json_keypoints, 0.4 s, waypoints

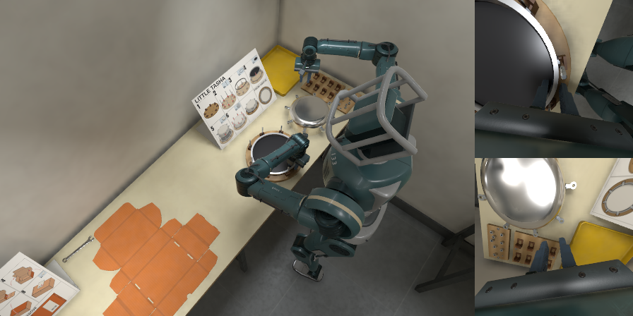R 439 -443 166, 0 -1 -100, 93 36 0, 22. L 291 -64 43, 4 0 -100, -99 15 -4, 22. Base. Camera 68 611 1381, 30 -38 -88, -84 -53 -6
{"right": {"points": [439.7, -442.3, 285.6, 419.7, -450.5, 165.7, 459.1, -435.5, 165.5]}, "left": {"points": [285.8, -63.5, 162.8, 269.9, -60.7, 42.1, 311.8, -67.2, 43.8]}, "base": [0.0, 0.0, 0.000]}

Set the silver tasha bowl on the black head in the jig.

{"left": {"points": [291.5, -67.5, 233.3, 275.6, -65.6, 112.5, 317.7, -70.4, 114.4]}, "base": [-0.1, -0.1, 0.000]}
